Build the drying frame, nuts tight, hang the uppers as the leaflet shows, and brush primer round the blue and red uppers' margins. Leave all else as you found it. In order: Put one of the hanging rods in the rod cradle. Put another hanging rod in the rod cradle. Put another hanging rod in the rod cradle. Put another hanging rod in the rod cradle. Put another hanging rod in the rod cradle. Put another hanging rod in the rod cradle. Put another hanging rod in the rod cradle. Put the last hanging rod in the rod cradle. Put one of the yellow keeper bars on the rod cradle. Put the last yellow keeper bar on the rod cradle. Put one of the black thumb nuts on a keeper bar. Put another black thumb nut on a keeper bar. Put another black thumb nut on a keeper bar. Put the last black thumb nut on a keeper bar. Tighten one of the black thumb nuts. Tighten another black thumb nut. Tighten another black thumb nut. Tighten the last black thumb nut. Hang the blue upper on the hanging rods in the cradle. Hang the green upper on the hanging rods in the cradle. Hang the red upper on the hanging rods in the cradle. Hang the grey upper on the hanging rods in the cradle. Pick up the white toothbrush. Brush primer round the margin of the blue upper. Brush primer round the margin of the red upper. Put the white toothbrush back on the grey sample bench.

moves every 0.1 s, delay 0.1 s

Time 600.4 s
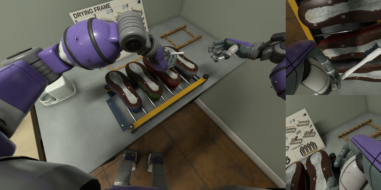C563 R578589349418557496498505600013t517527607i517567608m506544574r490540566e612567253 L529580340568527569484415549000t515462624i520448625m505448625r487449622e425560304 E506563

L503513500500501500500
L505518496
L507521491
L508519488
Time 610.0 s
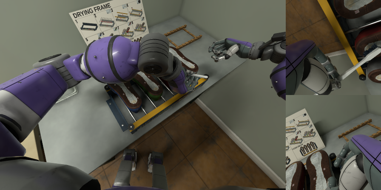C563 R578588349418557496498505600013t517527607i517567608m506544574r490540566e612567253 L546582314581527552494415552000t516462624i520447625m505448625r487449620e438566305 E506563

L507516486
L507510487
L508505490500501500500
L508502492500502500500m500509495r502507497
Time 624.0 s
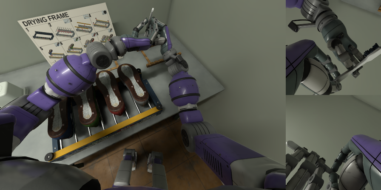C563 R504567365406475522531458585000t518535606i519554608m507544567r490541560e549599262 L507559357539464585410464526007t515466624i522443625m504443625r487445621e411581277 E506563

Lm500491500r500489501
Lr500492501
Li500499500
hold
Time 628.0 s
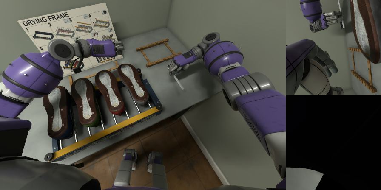C563 R541615339465591479413460471000t518535606i519553608m507544567r490541559e576569289 L468589360521551583402508519030t515476624i521431626m504431625r488430622e396575265 E506563

R509515493510488489500
R509515493509488490500
R510516493509487489500e509501494
R509515493509487489500
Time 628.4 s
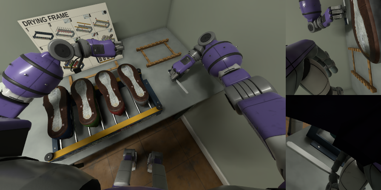C563 R546622336484598488416480450000t518535606i519553608m507544567r490541559e579571287 L468589360521551583402508519030t515476624i521431626m504431625r488430622e396575265 E506563

R509514493509488491500
R507512494507490493500
R504506497504495495500
hold
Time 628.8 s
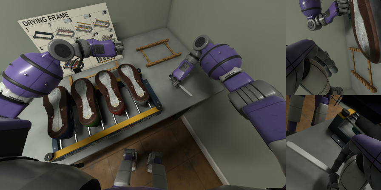C563 R550628334499600499424498435000t518535606i519553608m507544567r490541559e582572284 L468589360521551583402508519030t515476624i521431626m504431625r488430622e396575265 E506563

R500500500500500500500
hold
R500502500
R498512500499498501500
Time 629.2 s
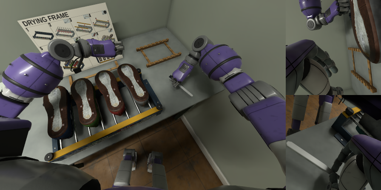C563 R551629334500600500425500434000t518535606i519553608m507544567r490541559e583572283 L468589360521551583402508519030t515476624i521431626m504431625r488430622e396575265 E506563

R497522500499497502500
R498522500
R500516500500499500500
R500508500
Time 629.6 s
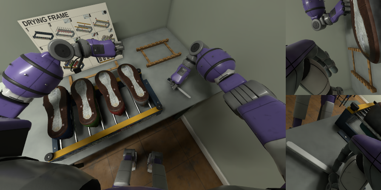C563 R550636334499600499427498432000t518535606i519553608m507544567r490541559e579573285 L468589360520551583402508519030t515476624i521431626m504431625r488430622e396575265 E506563

hold
R500501500500500500500
hold
hold
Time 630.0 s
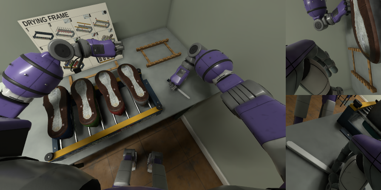C563 R550638334499600499427498431000t518535607i519553608m507544567r490541559e578573285 L468589360520551583402508519030t515476624i521431626m504431625r488430622e396575265 E506563

R500500500t500502499i500497498 L500486500t500503500i500497500m500497500r500497500
Rt500501500i500499500 L500471500t500508500i500492500m500491500r500491500
R500499500t500499500i500501500 L500464500t500514500i500486500m500486500r500487500
R500498500t500499500i500501500 L500467500t500517500i500483500m500483500r500485500
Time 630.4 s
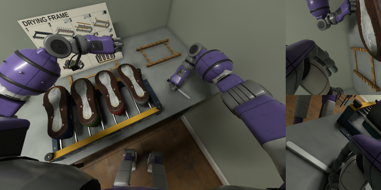C563 R550638334499600499427498431000t518534607i519553608m507544567r490541559e578573285 L468583360520551583402508519036t515479624i521428626m504428625r487427622e395572267 E506563

R500497500t500498500i500502500 L500480500t500518500i500482500m500483500r500483500
R500494500t500497500i500503499 L500493500t500518500i500482500m500482500r500482500
R500483500t500494500i499507499m500500501r500500501 Lt500518499i500486500m500482500r500482500
R500470500t499490500i498513500m500500504r500499504 Li500492499r500490500
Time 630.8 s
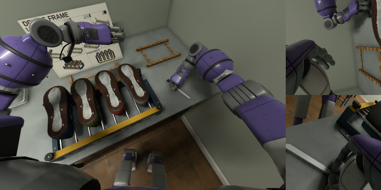C563 R550636334499600499427498431002t518532607i519556608m507544567r490541559e578573285 L468574360520551583402508519079t515500625i521405626m504406625r487406622e394569269 E506563

R501460500t499487501i498517500m500500506r500499505 Li500495499r500493499
R500454500t497487505i497518502r500499505e518482503 Li500496499
R500456501t497485512i498518510m500500504e520475505 Lt500501500
R500463500t499484515i499518517r500500502e517475505 Lr500499500
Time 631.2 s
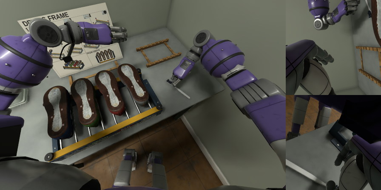C563 R550620334499600499427499431025t516519608i516573608m507544572r490540564e584569285 L468574360521551583402508519096t515512623i521397625m504394625r487394621e394569269 E506563

R500480500t501480512i500514514e509486503
R500492500t502481506i500516507
R500500500t501486501i500513500
Rt499493499i500510498
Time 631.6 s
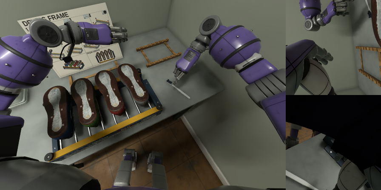C563 R550610333499600499427498431058t516496624i515595625m507544574r490540566e589562286 L468574360521551583402508519096t515512623i521394624m504394625r487393621e394569269 E506563

Rt499496499
hold
hold
hold
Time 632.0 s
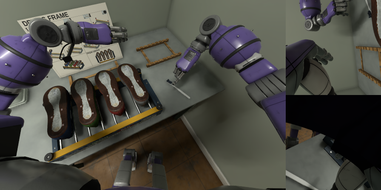C563 R550610334499600499427498431069t515488623i515601625m507544574r490540566e589562286 L468574360521551583402508519096t515512623i521394624m504394625r487393621e394569269 E506563

E504498
E523490
E554477
E588463
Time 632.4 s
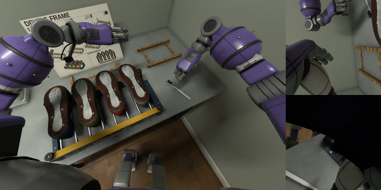C562 R552610332499600499426498433070t515488623i515601625m507544574r490540566e590562284 L471574360522551583403508521096t515512623i521394624m504394625r487393621e395569272 E507562

E611453
E617450
E604455
E575467
